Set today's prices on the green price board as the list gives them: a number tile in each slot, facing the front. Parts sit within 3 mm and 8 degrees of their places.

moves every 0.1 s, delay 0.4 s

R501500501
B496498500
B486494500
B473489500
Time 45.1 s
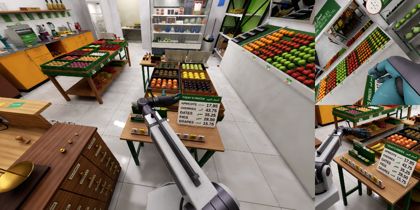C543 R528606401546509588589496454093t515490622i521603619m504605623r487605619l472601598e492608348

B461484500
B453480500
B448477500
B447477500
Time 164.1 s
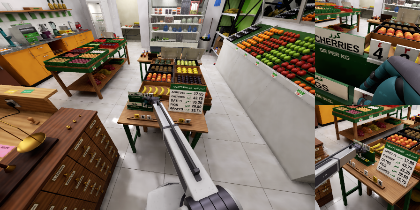C543 R469683459448585511510494599012t515532623i523560622m506560623r492529566l482530559e502641402

R500467487r500501503l500501502
R499472474499500500500l500501502
R498490460497500501500l500501503
R498505451497501502500
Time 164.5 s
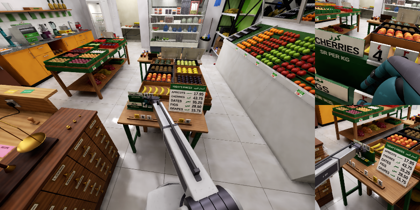C543 R469682459448585511510494599020t514530622i523565623m506565623r492530575l482531567e502639402

R498510448497501502500
R498513452497500501500
R498516460
R499516472498500500500
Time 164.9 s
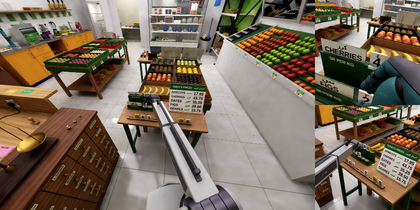C543 R468671448448585510511495599020t514530622i523565623m506565623r491531578l482532569e502630392

R499515484
R500510493
hold
hold
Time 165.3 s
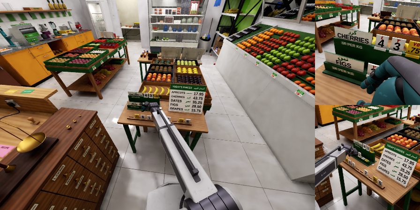C543 R467676427447584508512498599020t514530622i523565623m506565623r491531578l482532570e502634373

hold
R501505501
R501511502499500501500t501503500i500496500m500497500
R501516502t501507500i500493499m500494500
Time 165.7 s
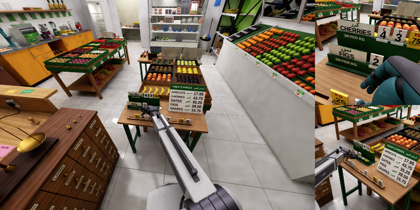C543 R467681423447584507512499599020t514530622i523565623m506565623r491531578l482532570e502637368

R501518502
R501516501t500506500i500495499m500494500
R501512500t500505500i500496499m500494500
R501506500t500505500i500496499m500494500
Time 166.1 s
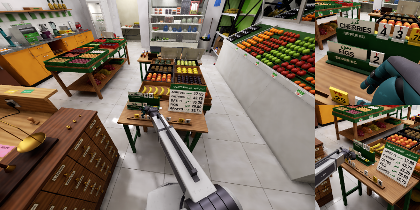C543 R467684423446584506512500599017t515531622i523563623m506563623r491531578l482532570e502639369

Rt500505499i500496499m500494499
Rt500503498i500501500m500498499
Rt500508497i499499500m500496498r500499497l501500499
Rt501510495i499498499m499495497r500499496l502499496
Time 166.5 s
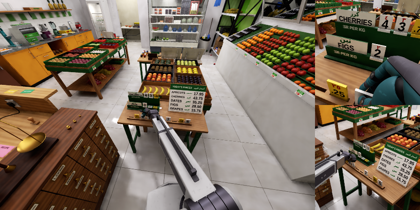C543 R467690423446584506512500599003t515538623i523556622m506556623r491531578l482532570e502645370

Rt501509496
Ri500497499r500499496l502499496
Rr500499496l501499496
Rr500499496l501499496
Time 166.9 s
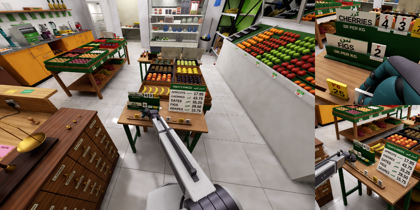C543 R467690423446584506512500599002t515539622i523556621m507555624r491531578l482532570e502645370

Rm500495498r500499496l501499496
Rr500499496l501500497
hold
Rt500508497r500499496l500500498
hold
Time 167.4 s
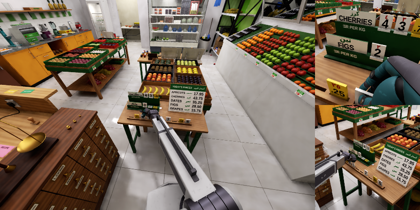C543 R467690423446584506512500599001t515539622i524556621m506555623r492530572l483530563e502645370

R501498501
R501493501i499497499r500500497l500501499
R501486502
R502474505
R504465509
R509466517r500501498
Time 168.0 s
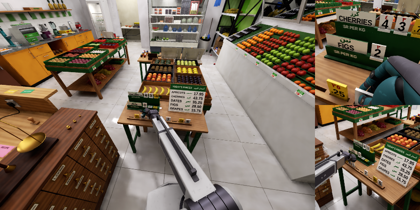C543 R467690423446584506512500599001t515539622i524556621m506555623r492528568l483530559e502645370

R515471527
R521483535
R523494539
R523500541
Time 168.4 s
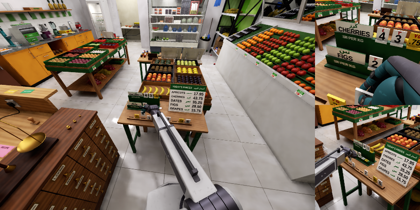C543 R468678426446584506512500599001t515539622i523556621m506555623r492528566l483531557e502636371

R521503540
R516505535
R511506529
R507505520501500500500
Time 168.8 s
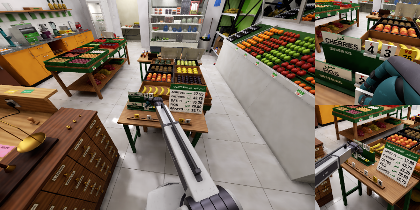C543 R476672441446584506512501599001t515539622i523556621m506555623r492529565l483531557e508630385

R504504513
R502502506
hold
hold
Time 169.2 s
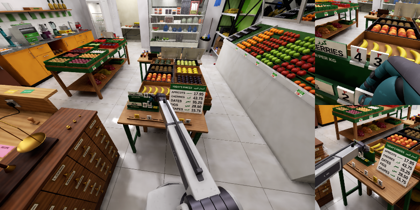C543 R482674455446584506512501599001t515539622i523556621m506555623r492529565l483531557e513632399

hold
hold
R501501500501500500500
R501503499503499499500
R500504498505499499500
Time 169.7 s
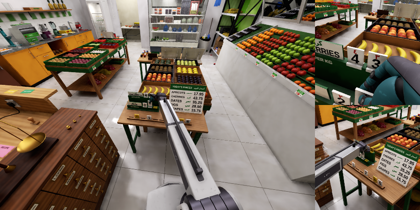C543 R483675458446584506512500599001t515539622i523556621m506555623r492529565l483531557e514633402

R500504499505499499500
R501504499
R501505500
R501505500t500507498i499496499m500495497r500500498
R501505500
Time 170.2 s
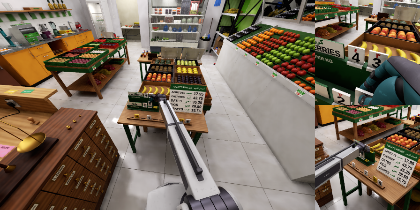C543 R482676457447584509511496599001t515539622i523556621m506555623r492529565l483531557e514635401

R501505500
R501505501
R501505501
R501504500
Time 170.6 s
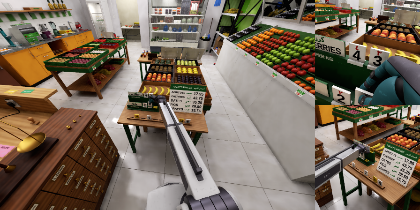C543 R482678457448584511510493599001t515539622i523556621m506554623r492529565l483531557e514637400

R501504500
R501504500
R501505501
R501505500
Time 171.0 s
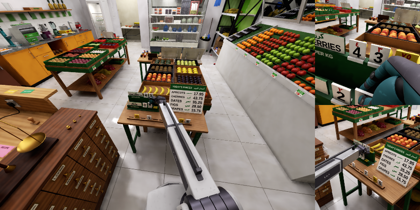C543 R482681457448584511510494599001t515539622i523555621m507554622r492529565l483531557e514639400

R502504500
hold
hold
hold
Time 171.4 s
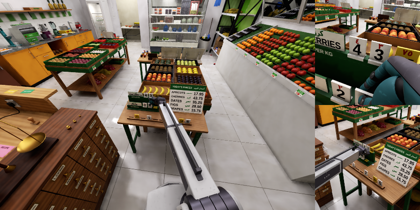C543 R482683457447584511510494599001t515539622i523555621m507554622r492529565l483531557e514641400

Rt500504499i500499500m500498500r500500499
Rt500499500i500501500m500499500r500501500
Rm500501500r499500500
Rt500499500r500500499
Ri500501500m500501499r500500499
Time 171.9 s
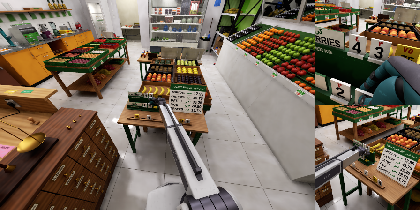C543 R482684457447584511510494599001t515539622i523555621m507554622r492529565l483531557e514642400

Rt500499500m500501500
Rt500494500i500505501m500505500r500500501
Rt500493500i500508501m500508500r499500506l499501504
Rm500508500r499501507l500500508
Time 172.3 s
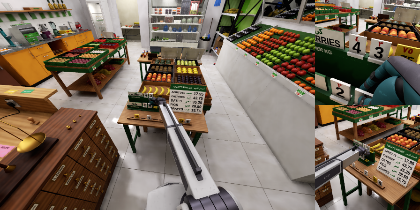C543 R482684457448584511510494599004t515537622i523557622m507556623r492529565l483531557e514642400

Ri501504500r499501505l500501510
R501496500r500502507l500500506
R500488500r500500504l500501505
R503477499r500501503l500500504
R509466496r500501502l500501502
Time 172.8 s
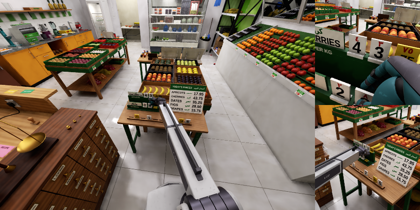C543 R482684457448584511510494599018t515531622i523564623m507564623r492530571l482531563e514642400

R520469490l500501502
R534483482
R542496477
R545501476499500500500l500500501
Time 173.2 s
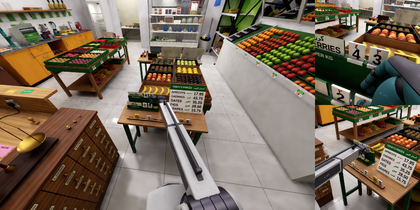C543 R483677457448584511510493599020t515530622i524565622m507565623r492531577l482532569e514637400

R545504476
R545504476498500499500
R545504476
R545504476498500500500
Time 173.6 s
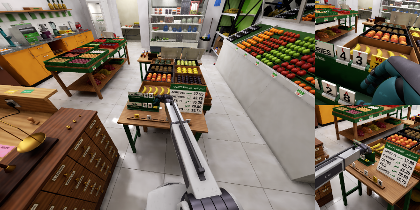C543 R495670450448584511510493599020t515530622i524565623m507565623r492532578l482533570e525630392

R544504477498501500500
R545504476498501499500
R545504476498500499500
R544504476498500499500
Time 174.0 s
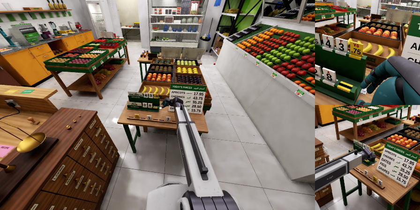C543 R517672437448585510511495599020t515530622i524565623m507565623r492532578l482532570e542631381

R545504477498500499500
R544504477498500500500
R540507478
R532511479
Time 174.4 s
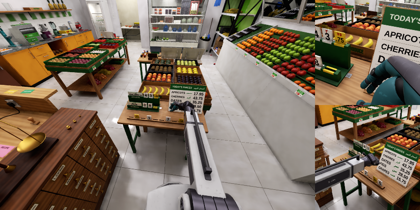C543 R537674426449585508511497599020t515530622i524565623m507565623r492532578l482532570e557631371

R522513484499500499500
R511512490
R504509496
R501505499
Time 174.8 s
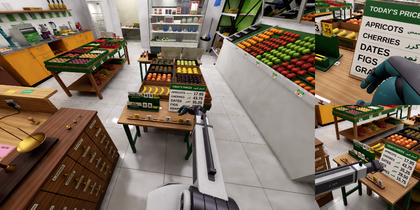C543 R553675417448585507512499599020t515530622i524565623m507565623r492532578l482532570e572632362

hold
hold
hold
hold
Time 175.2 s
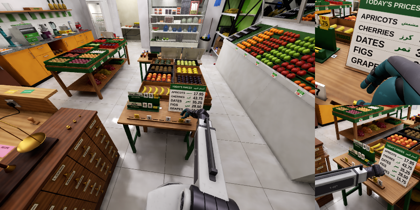C543 R559681412449586507512499599020t515530622i524565623m507565623r492532578l482532570e576636358

R499500501
hold
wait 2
R500506501
R501512501t500503499i500501500m500498500
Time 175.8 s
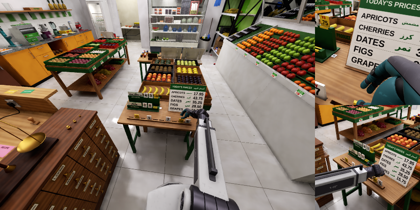C543 R558681412449586506512499599020t515530622i524565623m507565623r492532578l482532570e576636358

R501517500t500506499i500498500m500495500
R501519500499501501500t500506500
R501517500m500495500
R501512501500500500500t500503500i500498500m500495500
R500506501t500504500i500498500m500495500
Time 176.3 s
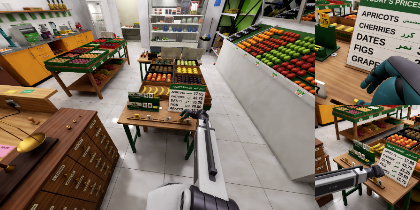C543 R558683412449586506512499599019t515530622i524565622m507565623r492532578l482532570e576638358

R500502501t500504500i500497500m500495500
Rt500504500m500495500
Rt500499500i500498500m499500500
Ri500496499
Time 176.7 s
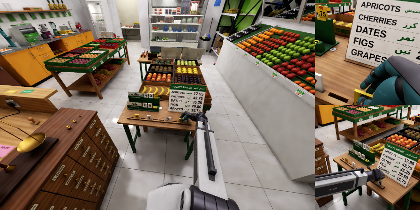C543 R558690412448585506512500599009t515536622i524563623m507559623r492532578l482532570e577644358

Ri500495499
hold
Ri500497499
Rt500502500i500499500m500499500
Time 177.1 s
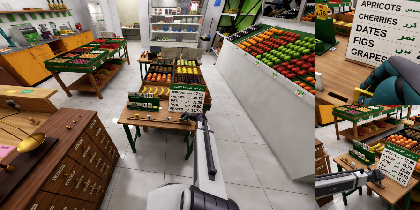C543 R558691412449586506512500599004t515538623i524560622m507555624r492532578l482532570e577644358

Rt500507498i499498500m500497499r500499498l501500499
Rt501510496i499497499m500495498r500499496l501499496
Ri499496499l502499496
Ri499495499m500495498r500499496l502499496
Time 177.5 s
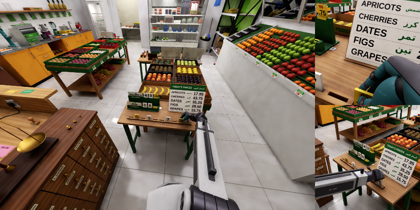C543 R558691412449586506512500599004t515537622i524556621m506556623r492532578l482532570e577644358

Rr500499496l502500496
R500499500r500499496l501499496
R500492501t501509497r500499496l501499496
R500483503i499497499r500499496l500499496
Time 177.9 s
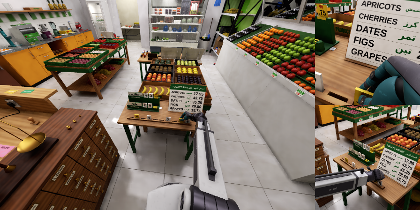C543 R558691412449586506512500599001t515539622i524556621m506555623r492531575l482532567e577644358

R498470506r500499496
R493461509r500499496
R481465515r500500496l500501499
R468476520
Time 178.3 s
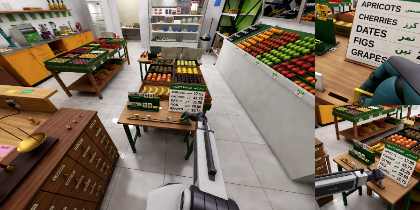C543 R558689412449586506512500599001t515538622i524554621m506554623r492530571l484530562e576643358

R459487524
R456496525r500500497l501500500
R455500525
R455500524
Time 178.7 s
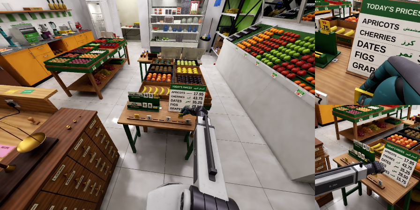C543 R554675416449586506512500599001t515538622i523555621m506554623r492529567l483530559e573631362

R455500524
R455500525
R455500525
R455500525
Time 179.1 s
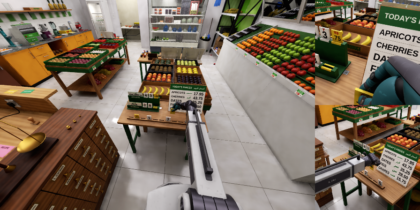C543 R535671426449586506512500599001t515538622i523555621m506554623r492529565l483531558e558629371

R457500525
R459501527
R469504529
R480507529
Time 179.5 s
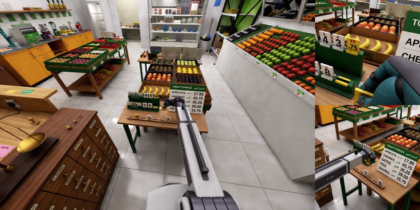C543 R518671436449586506512500599001t515538622i523555621m506554623r492529565l483531557e541629382

R492506523
R499504515
R502503507
hold
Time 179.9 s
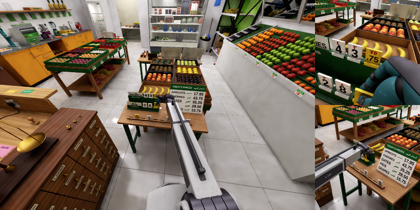C543 R498672449449586506512500599001t515538622i523555621m506554623r492529565l483531557e527630394

R501500501
hold
hold
hold
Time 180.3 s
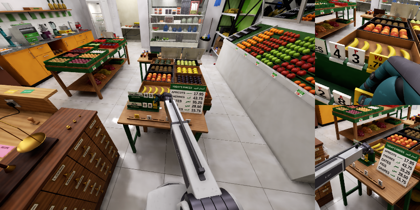C543 R496674456449586506512500599001t515538622i523555621m506554623r492529565l483531557e525632401

hold
hold
R502499499
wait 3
R501501500501500500500
R501503499502500499500
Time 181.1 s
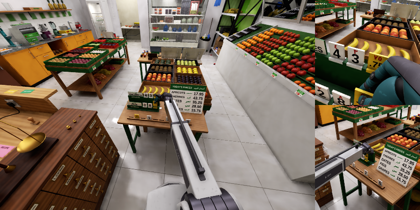C543 R496674456449586506512500599001t515538622i523555621m506554623r492529565l483531557e525632400

R502505499503500499500
R502506499503501500500
R501505499503501500500
R501505500
R501505500
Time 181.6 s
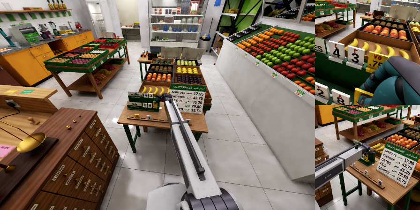C543 R496675456450586508512498599001t515538622i523555621m506554623r492529565l483531557e525632400

R501505500
R501505500
R501505501
R501505501
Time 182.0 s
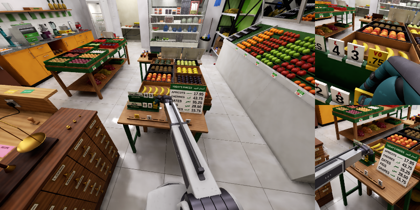C543 R497678455450586511513494599001t515538622i523555621m506554623r492529565l483531557e525635398

R501505500
R501505500
R501505500
R501505500
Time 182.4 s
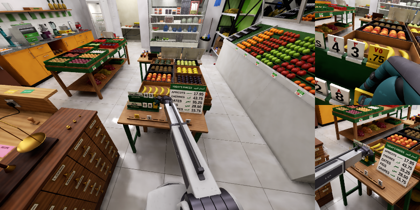C543 R497680455450586511513494599001t515538622i523555621m506554623r492529565l483531557e525637398

R501505500
R501504501
hold
R501501500
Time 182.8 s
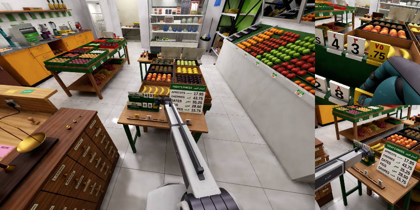C543 R497682455450586511513494599001t515538622i523555621m506554623r492529565l483531557e525639398

hold
hold
Rt500504499i500499500m500498499r500500499
Rt500499500i500501500m500499500r500500501l500500501
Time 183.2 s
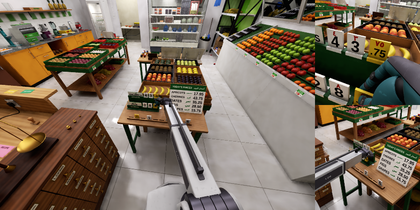C543 R497684455450586511513494599001t515538622i523555621m506554623r492529565l483531557e525641398

Rm500501500r499500500l499500500
Rr500500499l500500499
Rt500499499i500501500m500501499r500500499l501500500
Rt500499500m500502500l501500500
Rt500495500i500505501m500505500r500500501l500500501
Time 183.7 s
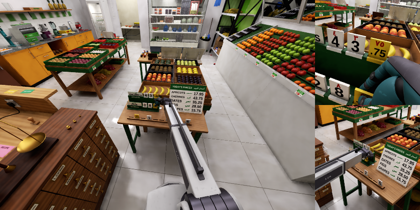C543 R497684455450586511513494599003t515537622i523555621m507555623r493529566l483531558e525641398

Rt500493500i500508501m500509500r500500503l500501505
Rt500495500i500508501r499500503l500499507
Rr499502509l500501509
R500496500i500501500m500501500l500500504
R500489500t500497500i500503500m500503500r499502506l500501503
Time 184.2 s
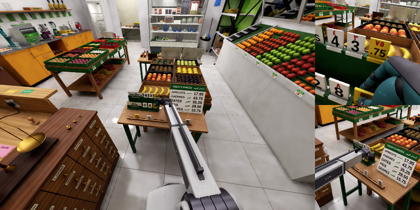C543 R497684455450586511513494599009t515534622i523559622m507559623r493529566l483531557e525641398

R501478499t500495500i500505500m500505500l500501502
R503465495r500501503l500502505
R506461486l500501505
R509467472
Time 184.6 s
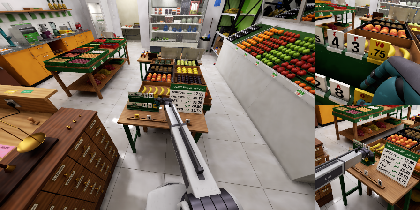C543 R496683455450586511513494599019t515530622i523564623m507565623r492530575l482531565e525640398

R512476461
R513482455
R513485457
R512488462
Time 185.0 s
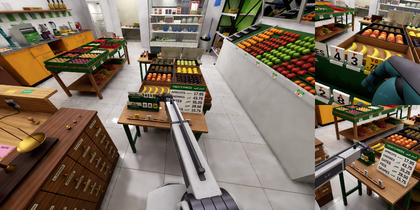C543 R498668451450586512513494599029t515526622i523569623m507570623r491532578l482532570e525629394

R510491471
R507494480
R504497489
hold
